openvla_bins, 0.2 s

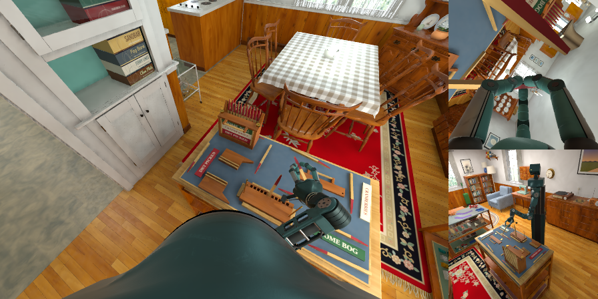R 304 72 651, 2 -67 74, -3 -74 -67, 8, tips 0 -10 151, 9 5 150, -15 9 153. Base. Camera 1679, 0 -59 -81

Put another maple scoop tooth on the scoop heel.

121 139 113 149 124 172 1 128 128 128 128 128 128 128 128 128 128 128 128
